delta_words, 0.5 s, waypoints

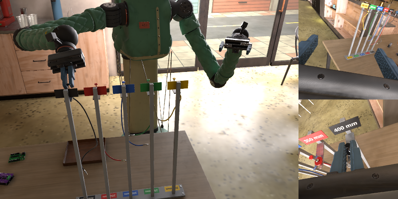R -258 335 729, 21 48 -85, -98 16 -15, 9. L 386 366 1145, -41 8 -91, -91 0 41, 110. Camera 815, -1 48 88, 100 1 0

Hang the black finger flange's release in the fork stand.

R right 3 down 4 near 1 tipaway 2 tipleft 5 open 35 L right 0 tipaway 0
